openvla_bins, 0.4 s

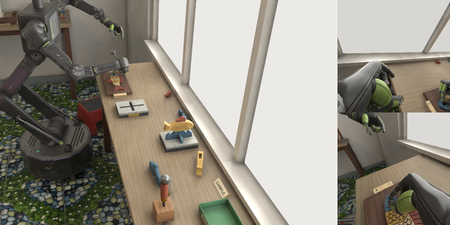R -365 -277 2369, -63 43 64, 47 -45 76, 1, tips 14 34 125, 16 56 126, 7 44 67, -10 42 60, -22 40 54. L -373 -548 2540, 17 96 -23, -96 11 -25, 34, tips 15 -13 125, 15 -81 125, 6 -43 74, -10 -40 66, -21 -39 59. Base. Camera 1105, 4 -84 -54

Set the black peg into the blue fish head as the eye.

128 134 131 128 128 128 0 128 128 128 128 128 128 128 128 128 128 128 128 128 128 128 128 128 128 128 128 128 90 128 128 128 128 128 128 128 128 128 128 128 128 128 128 128 128 128 128
